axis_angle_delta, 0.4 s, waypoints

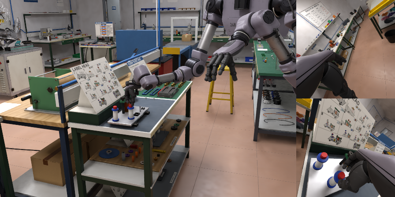R 483 -426 931, 0 -5 -100, 0 -100 5, 33, tips 16 23 124, 23 71 125, 5 71 126, -11 40 66, -27 38 59. L 438 231 1196, 13 16 -98, -99 11 -12, 96, tips 15 12 123, 26 -105 124, 5 -106 125, -16 -106 122, -40 -102 103. Base. Camera 1144 921 1424, -48 -83 -30, -86 51 -2

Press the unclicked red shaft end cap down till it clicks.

right position: 0.0 -0.1 -1.1; thumb: 0.0 0.0 0.0; index: 0.0 0.0 0.0; ring: 0.0 0.0 0.0; little: 0.0 0.0 0.0
left position: 0.0 0.0 0.0
base: 0.0 0.0 0.0
